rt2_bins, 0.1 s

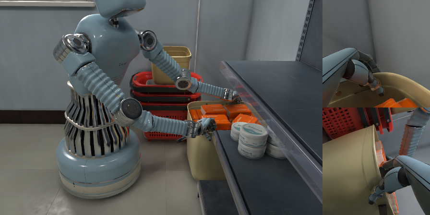R 507 349 344, 40 43 -81, -55 82 16, 27, tips 16 67 127, 25 110 127, 7 111 127, -11 111 122, -27 114 106. L 420 825 343, 39 38 -84, 57 -81 -11, 26, tips 16 -68 127, 25 -110 128, 6 -111 127, -11 -111 123, -28 -114 106. Camera 1096 -599 1004, -64 64 -42, 71 71 1

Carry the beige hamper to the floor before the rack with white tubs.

0 128 128 126 132 127 130 193 128 128 128 128 128 128 128 128 128 128 128 128 128 128 128 128 127 126 128 128 128 196 128 128 128 128 128 128 128 128 128 128 128 128 128 128 128
